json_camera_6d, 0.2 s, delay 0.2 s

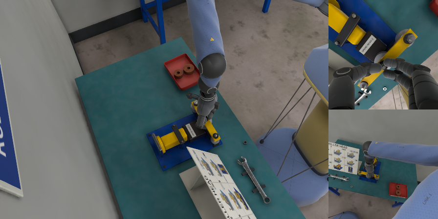R 180 39 1199, 9 51 86, 47 -78 42, 3, tips 0 -15 158, 15 10 160, -15 11 161. Base. Camera 1182, -8 -51 -86
{"arm": {"position": [0.180, 0.039, 1.199], "rotation": [-0.879, -0.365, 0.305, 0.468, -0.780, 0.416], "gripper": 0.003, "thumb": [0.000, -0.015, 0.158], "index": [0.015, 0.010, 0.160], "middle": [-0.015, 0.011, 0.161]}, "base": [0.000, 0.000, 0.000]}

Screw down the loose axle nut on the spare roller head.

{"arm": {"position": [0.178, 0.039, 1.199], "rotation": [-0.340, -0.795, 0.502, 0.936, -0.336, 0.103], "gripper": 0.000, "thumb": [0.000, -0.006, 0.153], "index": [0.015, 0.003, 0.156], "middle": [-0.015, 0.002, 0.156]}, "base": [0.000, 0.000, 0.000]}
